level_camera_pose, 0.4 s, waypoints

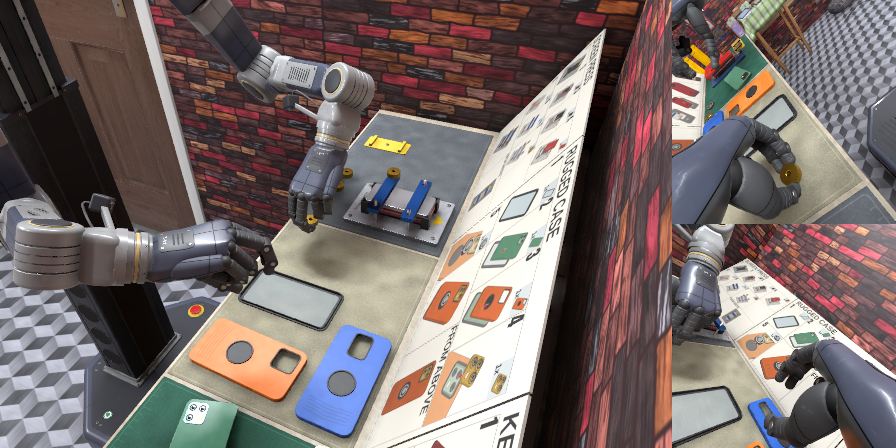R -132 493 468, 51 85 15, 81 -53 24, 37, tips 15 20 125, 24 73 125, 6 73 125, -10 40 66, -21 39 59. L -63 587 690, 0 100 0, 51 0 86, 19, tips 15 -28 124, 24 -63 125, 6 -61 125, -9 -41 57, -21 -40 52. Base. Camera 635, -2 66 75, 100 3 0
R467623367551585515581447524037t500500500i500500500m500500500r500500500l500500500 L484647423500600500551500586019t500500500i500500500m500500500r500500500l500500500 B500500500

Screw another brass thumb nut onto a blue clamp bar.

R467623367550585515582448524037t499500500r500501500 L489634424500600500535500594005t500491498i499504499m500505498r499498499l500499499
